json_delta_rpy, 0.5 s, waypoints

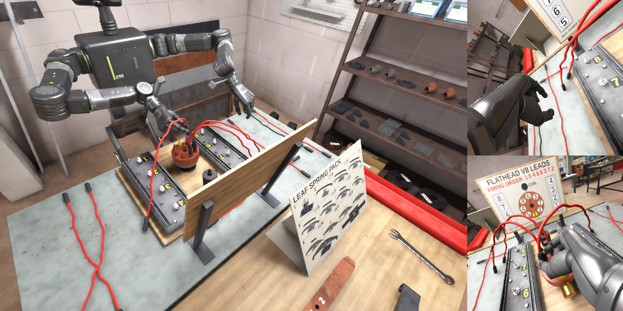R 526 33 206, 47 63 -62, 82 -57 5, 3, tips 18 34 124, 16 58 125, 6 46 63, -10 43 56, -22 42 51. L 600 292 212, -3 16 -99, -98 -18 0, 17, tips 16 -25 124, 15 -69 125, 6 -44 74, -10 -41 65, -21 -40 59. Base. Camera 1202 -326 764, -53 50 -68, 66 75 5

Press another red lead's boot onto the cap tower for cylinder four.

{"right": {"position": {"x": 21.9, "y": 9.9, "z": -20.8}, "rotation": {"roll": -0.7, "pitch": -0.2, "yaw": -0.1}, "grip": 0.00, "thumb": {"thumb_x": 2.3, "thumb_y": 34.0, "thumb_z": -17.0}, "index": {"index_x": 6.6, "index_y": -34.4, "index_z": -19.5}, "middle": {"middle_x": 0.0, "middle_y": 0.0, "middle_z": -0.1}, "ring": {"ring_x": -0.1, "ring_y": 0.2, "ring_z": 0.0}, "little": {"little_x": 0.4, "little_y": 0.0, "little_z": -0.1}}, "left": {"position": {"x": 0.5, "y": -0.1, "z": -0.2}, "rotation": {"roll": 0.3, "pitch": 0.4, "yaw": 0.0}, "thumb": {"thumb_x": -0.2, "thumb_y": 0.2, "thumb_z": 0.0}, "index": {"index_x": -0.1, "index_y": 0.7, "index_z": 0.1}, "middle": {"middle_x": -0.1, "middle_y": -0.3, "middle_z": -0.6}, "ring": {"ring_x": 0.0, "ring_y": 0.0, "ring_z": -0.4}, "little": {"little_x": -0.6, "little_y": 0.0, "little_z": 0.4}}, "base": {"forward": 0.0, "left": -0.1, "turn_left": 0.0}}
